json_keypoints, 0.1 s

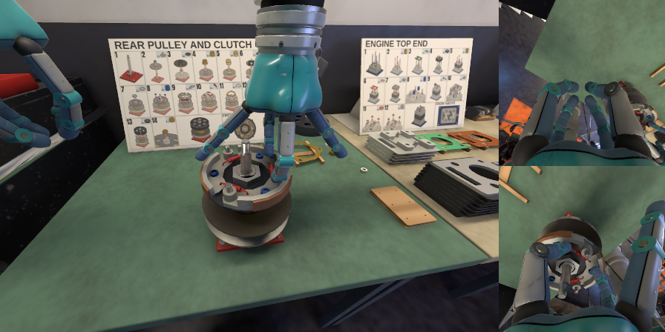R 343 -77 133, -4 3 -100, -99 9 4, 46, tips 0 -30 123, 96 0 109, 0 29 123, -97 0 108. L 371 181 188, -1 -1 -100, 99 -13 0, 18, tips 0 15 123, 15 0 123, 0 -16 124, -15 0 123. Base. Head -9 38. Camera 162 -14 271, 78 -13 -62, -16 -99 0
{"right": {"points": [347.3, -79.9, 252.7, 375.3, -79.8, 131.5, 310.0, -73.7, 134.2], "thumb": [0.0, -29.6, 122.8], "index": [96.0, 0.0, 108.8], "middle": [0.0, 29.4, 123.1], "ring": [-96.6, 0.0, 108.2]}, "left": {"points": [371.9, 181.9, 307.6, 390.1, 178.4, 187.5, 352.4, 183.6, 187.7], "thumb": [0.0, 15.5, 123.3], "index": [15.1, 0.0, 123.0], "middle": [0.0, -16.0, 123.7], "ring": [-15.4, 0.0, 122.7]}, "base": [0.0, 0.0, 0.000], "head": [-0.163, 0.664]}

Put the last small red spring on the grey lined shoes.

{"right": {"points": [347.2, -79.7, 270.4, 375.8, -79.7, 149.2, 309.2, -73.5, 151.9], "thumb": [0.0, -30.4, 123.6], "index": [95.6, 0.0, 109.1], "middle": [0.0, 29.3, 122.8], "ring": [-96.4, 0.0, 107.9]}, "left": {"points": [371.6, 181.8, 307.7, 389.8, 178.4, 187.6, 352.2, 183.5, 187.8], "thumb": [0.0, 14.8, 123.3], "index": [14.8, 0.0, 123.8], "middle": [0.0, -16.1, 123.7], "ring": [-15.8, 0.0, 122.4]}}
